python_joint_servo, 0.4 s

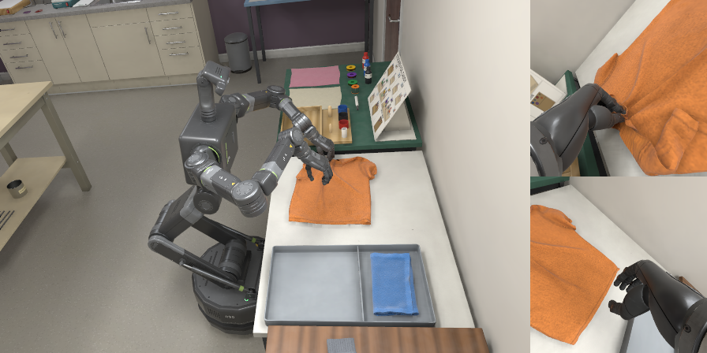R joints 106 45 -85 118 72 -86 68, 470 -134 205, -9 -1 -100, 99 9 -9, 30, tips 15 25 124, 21 69 126, 4 69 125, -12 70 122, -28 72 109. L joints 64 58 -71 122 42 -69 56, 469 205 32, 0 0 -100, -98 18 0, 0, tips 12 -46 124, 22 -52 126, 2 -50 125, -12 -47 122, -27 -49 110. Torso joints 226. Base. Camera 640 -1495 1305, -21 76 -61, 98 17 -13
right.servo_j([1.855, 0.781, -1.481, 2.056, 1.265, -1.493, 1.191])
right.gripper.move(0.030)
right.move_thumb(0.015, 0.025, 0.124)
right.move_index(0.021, 0.069, 0.126)
right.move_middle(0.004, 0.069, 0.125)
right.move_ring(-0.012, 0.070, 0.122)
right.move_little(-0.028, 0.072, 0.109)
left.servo_j([1.116, 1.017, -1.232, 2.132, 0.725, -1.203, 0.976])
left.gripper.move(0.000)
left.move_thumb(0.012, -0.046, 0.124)
left.move_index(0.022, -0.052, 0.126)
left.move_middle(0.002, -0.050, 0.125)
left.move_ring(-0.012, -0.047, 0.122)
left.move_little(-0.027, -0.049, 0.110)
torso.move(0.226)
base.move(0.000, 0.000, 0.000)

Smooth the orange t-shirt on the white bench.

right.move_thumb(0.015, 0.024, 0.124)
left.servo_j([1.132, 1.038, -1.218, 2.144, 0.758, -1.210, 0.960])
left.move_thumb(0.019, -0.082, 0.105)
left.move_index(0.018, -0.028, 0.114)
left.move_middle(0.005, -0.039, 0.120)
left.move_little(-0.027, -0.050, 0.109)
base.move(0.000, 0.000, 0.001)
